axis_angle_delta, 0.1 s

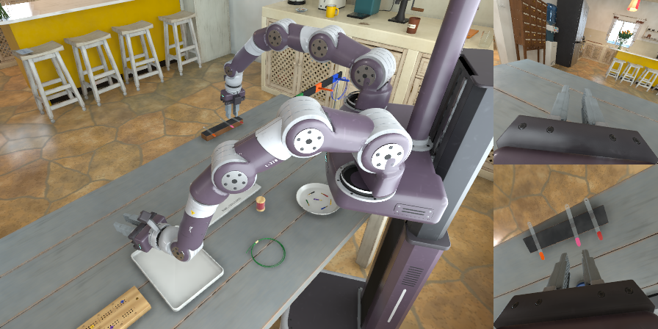R 581 -415 105, 12 -9 -99, -68 -74 -2, 26. L 673 287 129, 97 -20 -13, -20 -98 3, 26. Base. Camera 162 775 812, 22 -75 -62, -96 -27 -2

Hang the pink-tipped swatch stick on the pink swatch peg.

right position: 0.1 -2.8 -2.2; rotation: -0.30 -0.15 0.94 6.4
left position: 0.0 0.0 0.0; rotation: -0.93 -0.37 -0.05 0.1
base: 0.0 0.0 0.0
